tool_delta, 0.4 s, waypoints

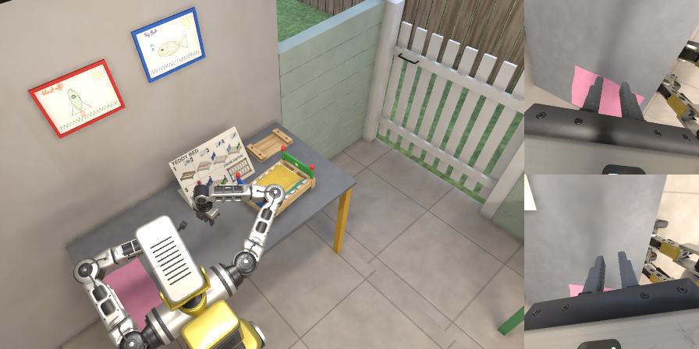R -335 1335 921, -4 100 5, 81 6 -58, 22. L -483 1335 786, -23 94 26, 62 34 -70, 28. Base. Camera 1606, -6 75 66, 100 7 0

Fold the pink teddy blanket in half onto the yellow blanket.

R498499500 L497500501500500500500 B500500500
